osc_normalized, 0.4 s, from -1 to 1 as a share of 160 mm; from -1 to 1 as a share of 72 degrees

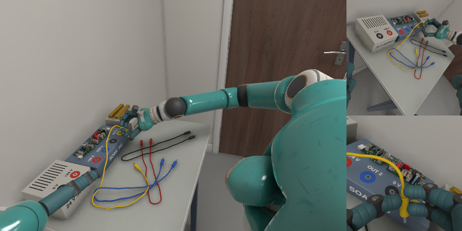R 608 -277 107, 89 12 -44, 34 -82 46, 3, tips 0 -11 130, 12 7 131, -12 10 131. L 460 172 279, 32 -74 -59, -65 -63 43, 126, tips 0 75 145, 12 -74 147, -12 -74 147. Base. Camera 202 327 574, 27 -82 -51, -96 -29 -3

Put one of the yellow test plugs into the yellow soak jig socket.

[0.143, -0.200, 0.032, 0.287, -0.212, -0.234, 1.00, 0.000, 0.000, 0.000, 0.000, 0.000, 0.000, 0.000, 0.000, 0.000, 0.000, 0.000, 0.000, 0.000, 0.000, 0.000, -1.00, 0.000, 0.000, 0.000, 0.000, 0.000, 0.000, 0.000, 0.000, 0.000, 0.000, 0.000, 0.000]
